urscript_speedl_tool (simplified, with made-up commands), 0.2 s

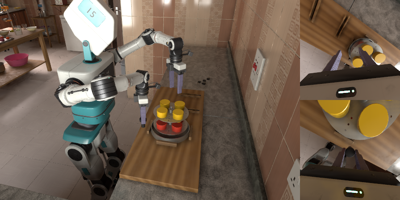R -46 709 976, 0 100 0, 13 0 -99, 38. L 140 587 1106, 4 100 1, 45 -1 -89, 71. Base. Camera 832, -1 51 86, 100 1 0

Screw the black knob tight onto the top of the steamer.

right: speedl(in_tool([0.042, 0.004, -0.209, 0.00, 0.00, 0.00]), a=5)
right: rq_move(253)
left: speedl(in_tool([0.055, -0.198, 0.010, 0.00, 0.00, 0.00]), a=5)
left: rq_move(114)
set_base([0.000, 0.000, 0.00])
